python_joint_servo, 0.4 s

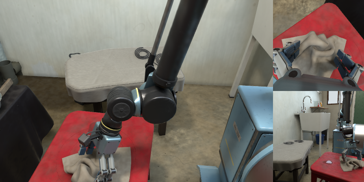R joints -102 54 166 10 66 155, 63 692 456, -25 37 -90, 82 57 1, 120. Camera -347 513 1084, 80 7 -60, 9 -100 0
arm.servo_j([-1.783, 0.944, 2.892, 0.169, 1.150, 2.709])
arm.gripper.move(0.120)

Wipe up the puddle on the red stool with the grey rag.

arm.gripper.move(0.080)
